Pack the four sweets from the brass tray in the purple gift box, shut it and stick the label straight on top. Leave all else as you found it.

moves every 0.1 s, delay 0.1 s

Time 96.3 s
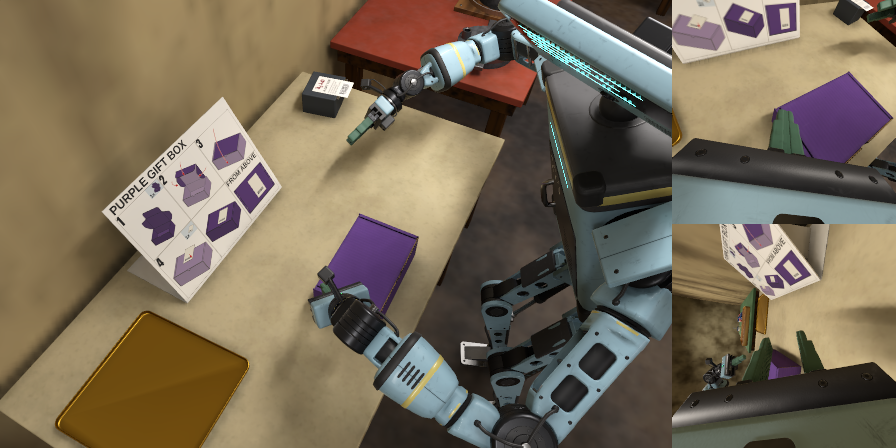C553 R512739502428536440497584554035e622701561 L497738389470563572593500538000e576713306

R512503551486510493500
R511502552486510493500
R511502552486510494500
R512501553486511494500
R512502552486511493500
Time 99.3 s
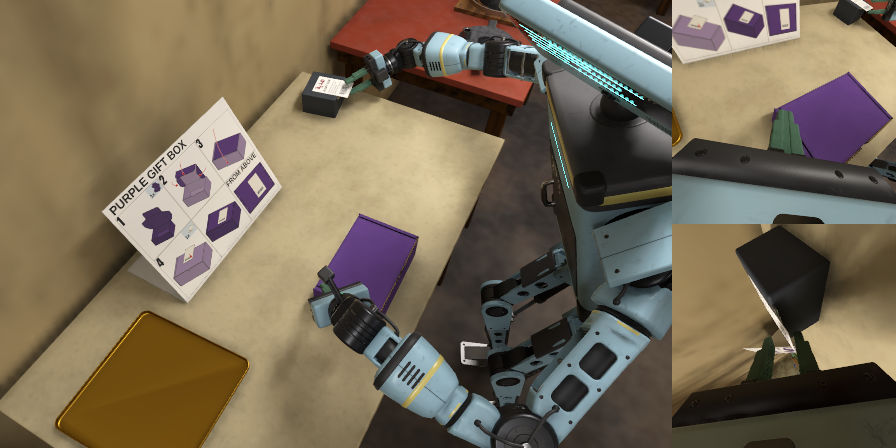C553 R511757577413529460536593489021e616713554 L497738389470563572593500538000e576712306

hold
hold
hold
hold
hold
R501495499500500499500
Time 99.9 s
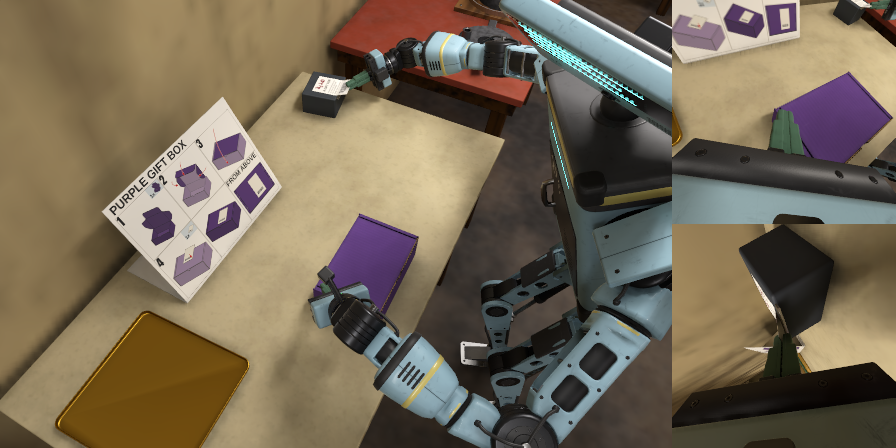C553 R511756577413528460535593489000e616712554 L497738389470563572593500538000e576712306

R502487499
R503478499
R503474499
R502466498
R502461499
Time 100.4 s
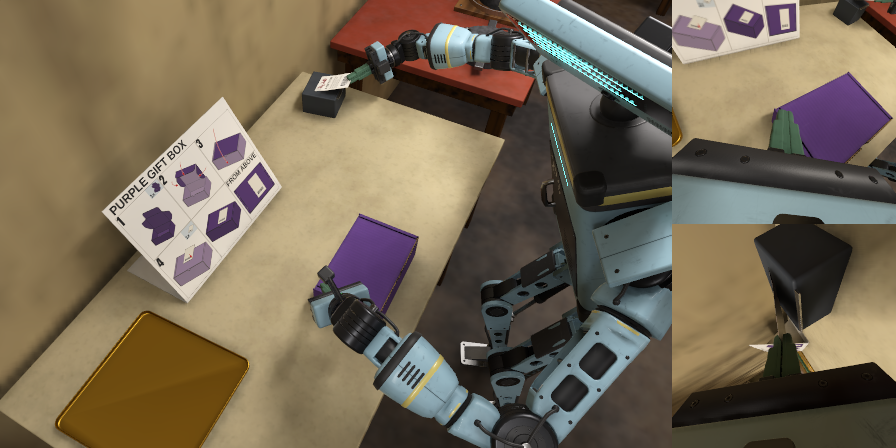C553 R512748576413529460536593489000e621708558 L497738389470563572593500538000e576712306

R502461499
R502468499
R501482499
hold
hold
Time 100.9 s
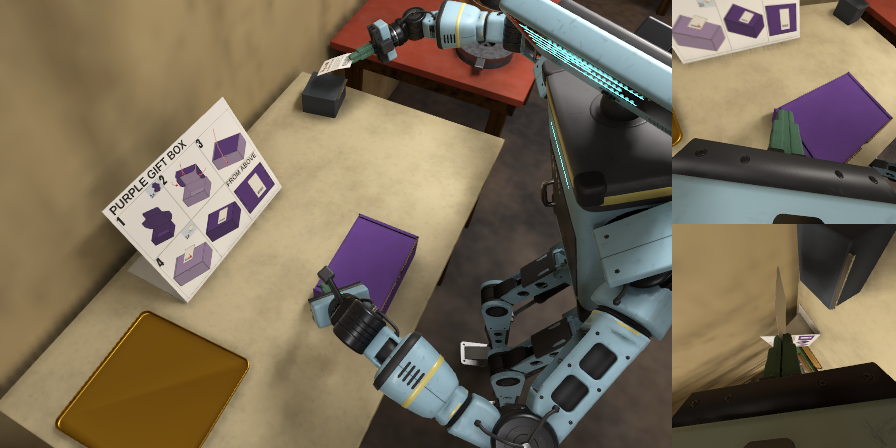C553 R513731576413529460536593489000e627697563 L497738389470563572593500538000e576712306

hold
hold
B499502498
B498505495
B496509492
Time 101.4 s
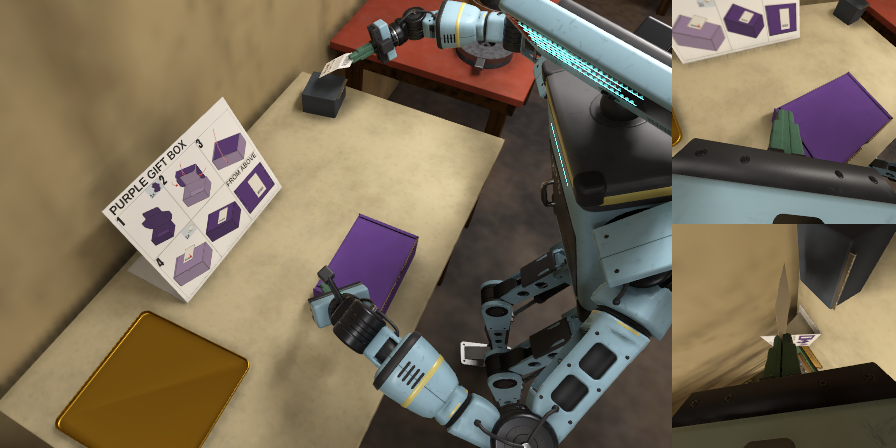C553 R513731576413528460536593489000e628697563 L497738389470563572593500538000e576712306

R501499499 B495513490
B494516487
B492519483
B491522480
B490525478
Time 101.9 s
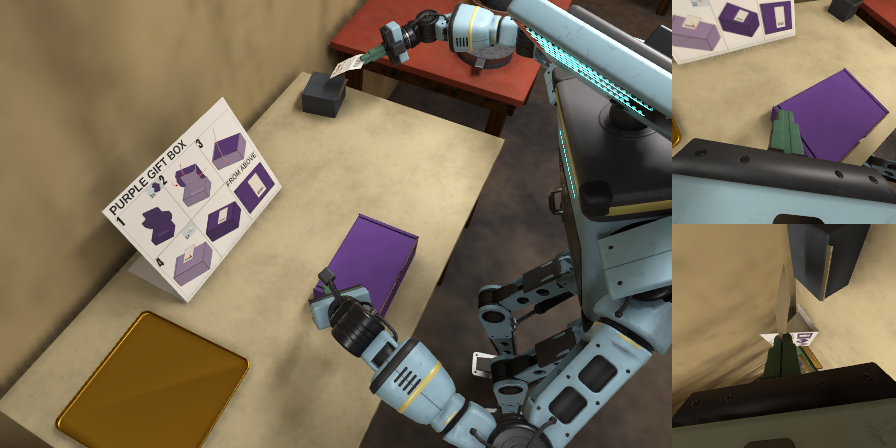C553 R523731574411528464535593487000e637697556 L498738388474563573594500534000e574712302

B489528476
B488530474
B488532472
B487535470
B486536469
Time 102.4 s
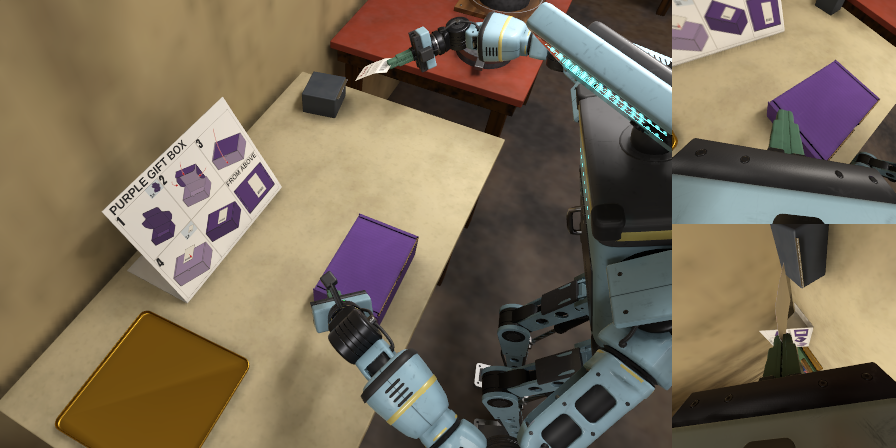C553 R543731569408528473534593484000e654697540 L501738386481563575597500524000e567712293

B486537468
B486538467
B485539466
B485539466
B485539466
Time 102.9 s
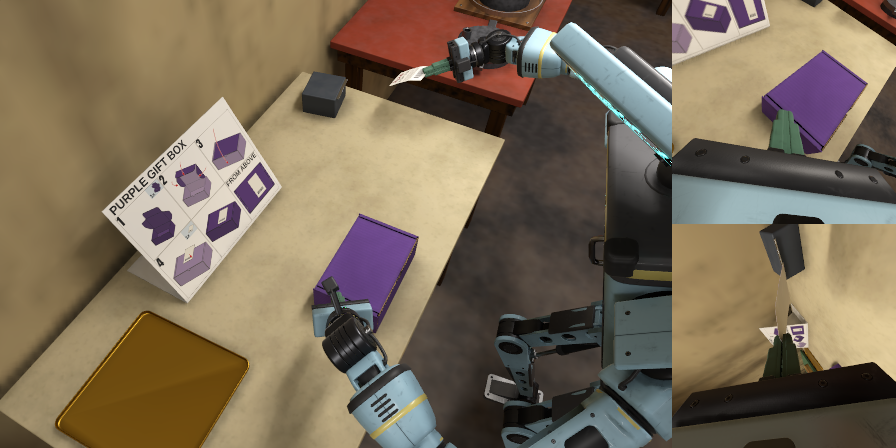C553 R568731559405528484531593480000e675697517 L503738383490563577599500512000e558712282

B486538467
B486537468
B486536468
B486535469
B487533471
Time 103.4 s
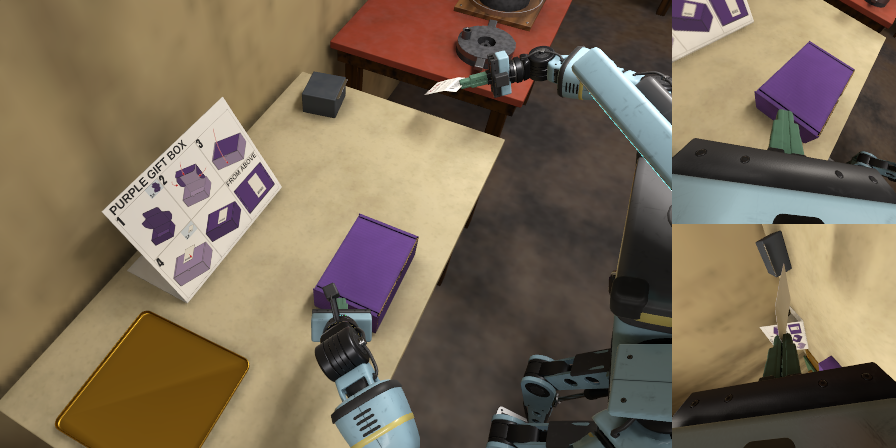C553 R592731546404528496529593476000e693697490 L505738380500563578600500500000e547712273

B488531473
B489529475
B490526478
B491523480
B492520483
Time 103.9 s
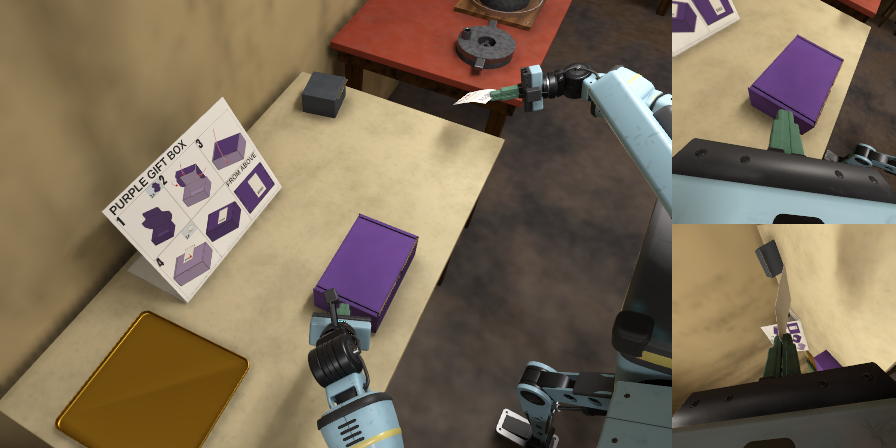C553 R610731533404528506526593473000e704697468 L507738376508563577599500490000e538712266

B493517486
B495513489
B496509491
B498506494
hold
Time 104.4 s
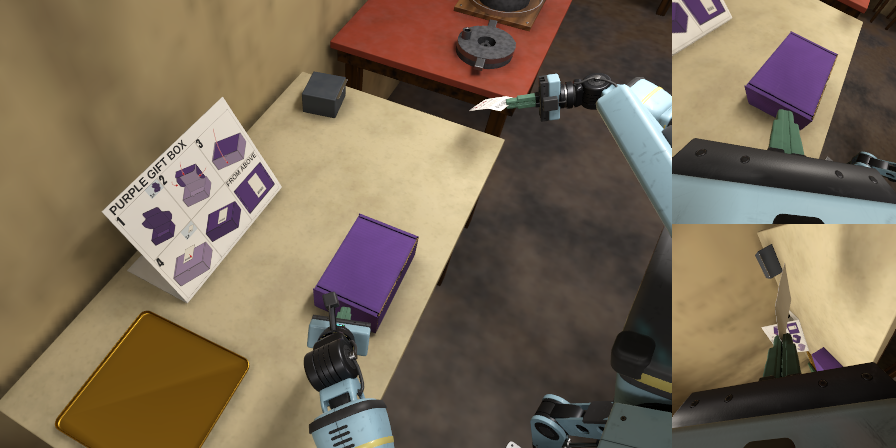C553 R618730526405528511525593472000e709697456 L508738375512563577599500484000e533712263

hold
hold
hold
hold
hold
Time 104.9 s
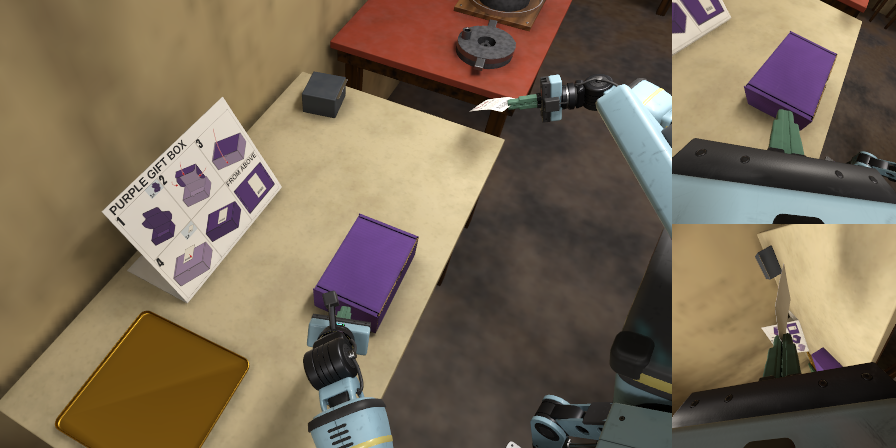C553 R619731526405529511524593472000e710697455 L508738375512563577599500484000e532712263

hold
hold
R489501486500499500500 L501501517500499500500
R477501471500497500500 L502503535501498500500
R470502463500496500500 L503504545501498500500
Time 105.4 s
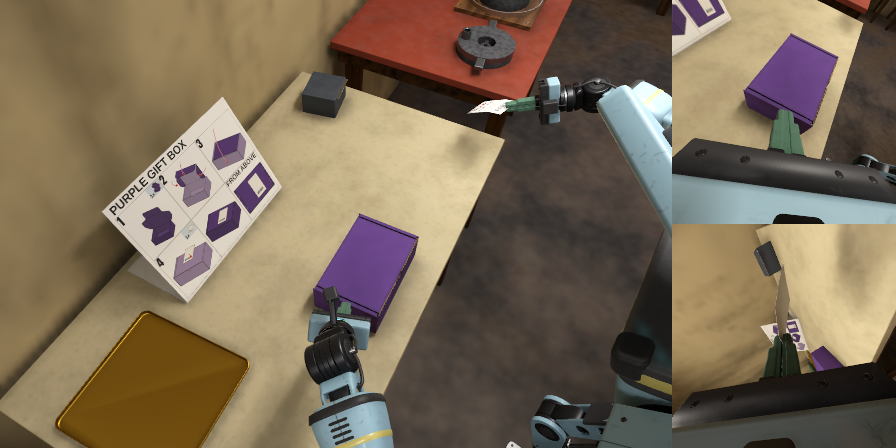C553 R615731522405528510525593472000e710697455 L508738380512562577599500485000e532713265

R467502460500496500500 L502504545500497500500
R466502457500496500500 L502502537
R467502457500496500500 L501502525501498500500
R467501458500495500500 L500501514
R467502458500495500500 L500501508
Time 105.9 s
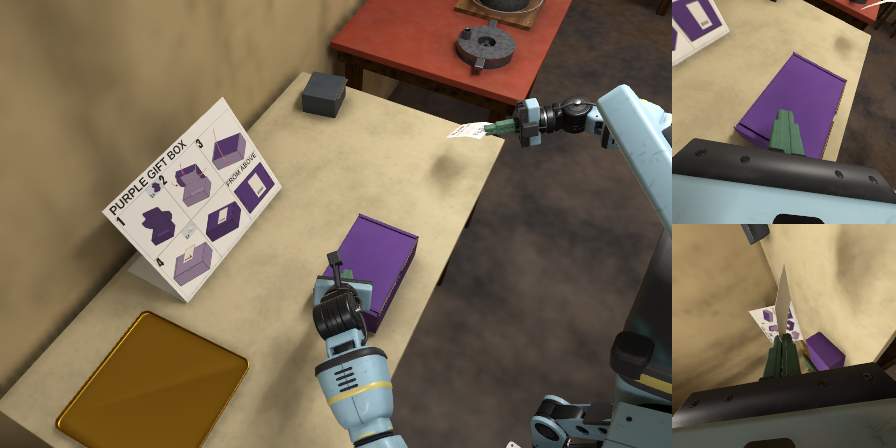C553 R598732500404529503527593474000e712697455 L509740399509562578599500489000e531715284

R467502458500496500500
R467502458500496500500 L500501501
R467501458500496500500 L500500500
R467502459500496500500
R467502458500496500500
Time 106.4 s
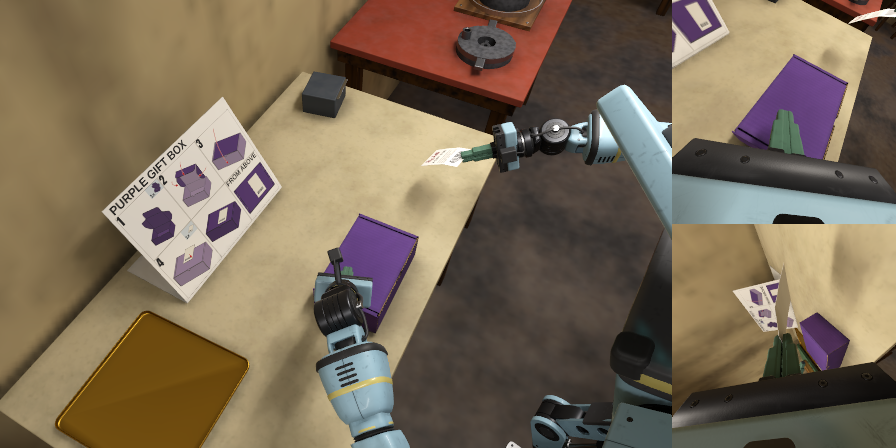C553 R579733476404528495529593477000e705699457 L509740400509561578599500489000e532715286

R468502459499496500500
R472501464500496500500
R475501468500496499500
R477502471500497499500
R476502470500497500500
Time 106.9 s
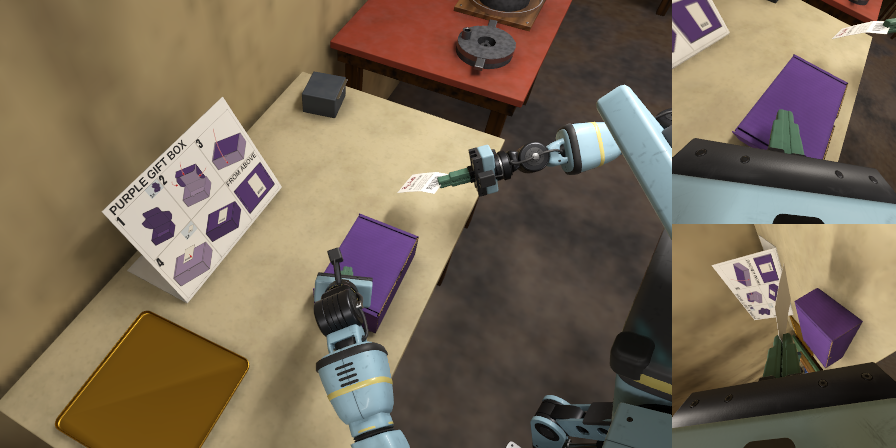C553 R563733456405528488530593479000e691695462 L509740400509561578599500489000e532715286

R476502469500497500500
R473502466499497499500
R470502462500496499500
R467503459500496500500
R467503458500496500500
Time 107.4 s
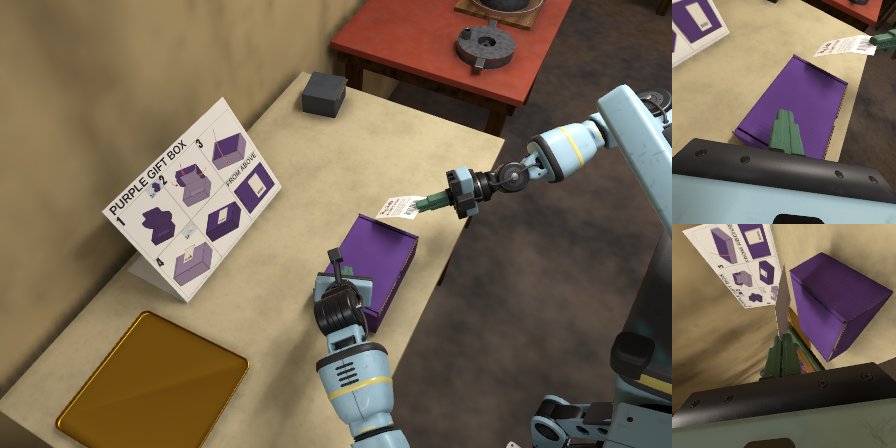C553 R548734437406528482532593481000e671687465 L509740400509561578599500489000e532715286

R467502458500496499500
R467501460500496500500
R472502464500496500500
R479502473
R486500483500498500500e479495492
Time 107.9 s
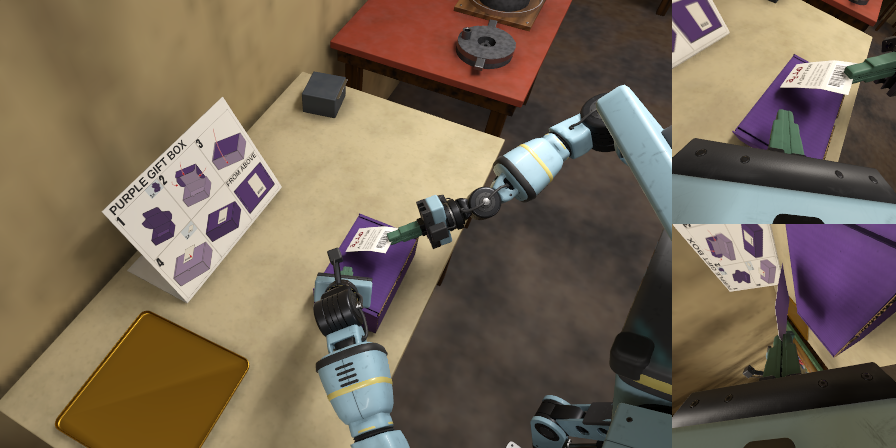C553 R532735417407528475533593483000e647686460 L509740400509561578599500489000e532715286

R492500490e488496495
R497500495e495499498
hold
hold
hold
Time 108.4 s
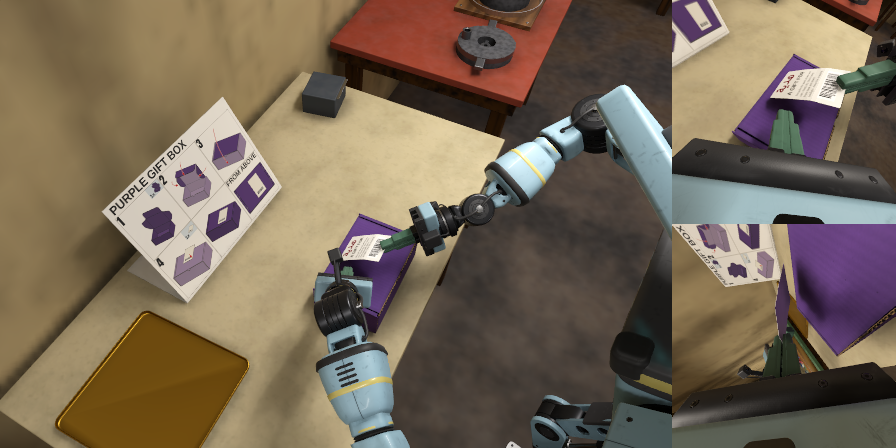C553 R528735412408528474533593483000e641685458 L509740401509561578599500489000e532715286

hold
R500508499500501500500
R500516497500502500500
R503518496
R505515497 L500501502
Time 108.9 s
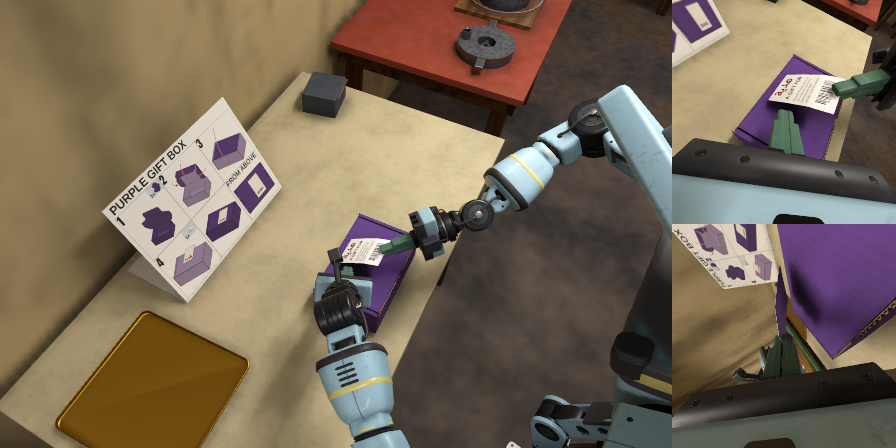C553 R528739411407528475533593483000e640687457 L509740400509561578599500489000e532715286

R506515497 L501504514
R506515498 L502507528
R505515498 L503510538500501500500
R504514499 L503514540
R502508499 L505518531
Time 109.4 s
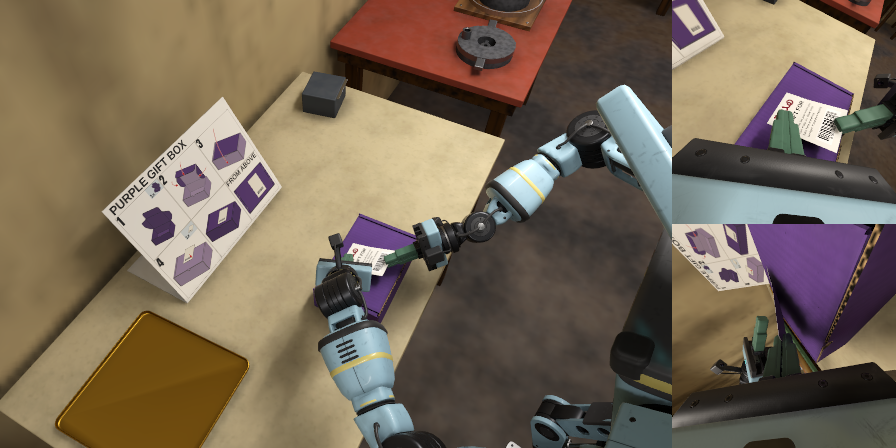C553 R531747409407528475533593483000e642694456 L509744413510561578599500488000e533715297

R501502500 L505520519
R500500499 L503517508500500500500
L501512502
L500506500
hold
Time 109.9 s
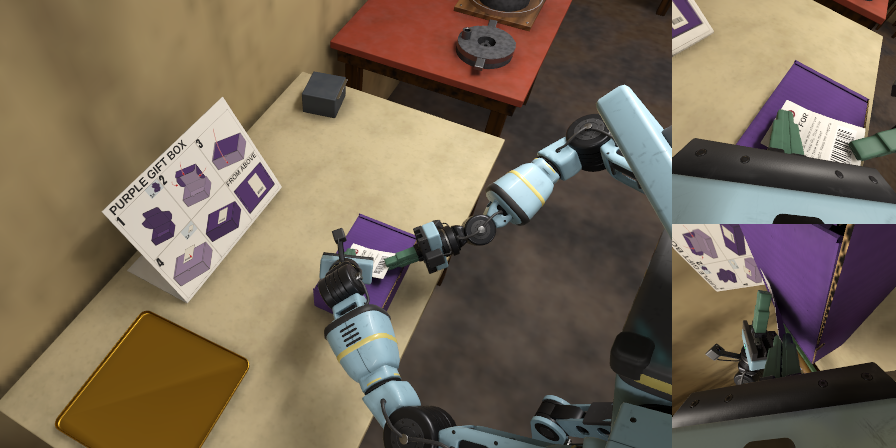C553 R531749409407528475533593483000e643696456 L511752420510561578599500487000e538716308

hold
L500502500
L500503500
hold
hold
